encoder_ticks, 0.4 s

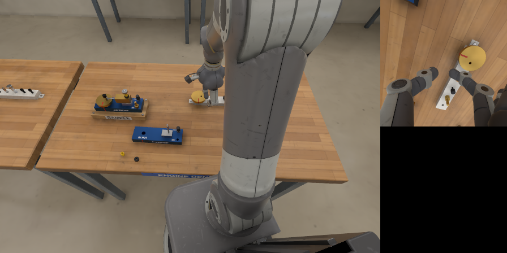R joints -1 14 -14 119 -10 56 -30, 496 -86 105, 0 0 -100, 100 0 0, 21, tips 0 -23 176, 30 124 157, 0 21 178, -30 125 157. Torso joints 745. Base. Camera 7 138 720, 51 -15 -85, -28 -96 0
2036,2204,1891,3404,1934,2681,1705,21,0,-23,176,30,124,157,0,21,178,-30,125,157,745,0,0,2048

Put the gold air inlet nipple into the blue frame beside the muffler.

2121,2264,1851,3319,1953,2716,1656,21,0,-23,176,30,124,157,0,21,178,-30,125,157,745,0,0,2048
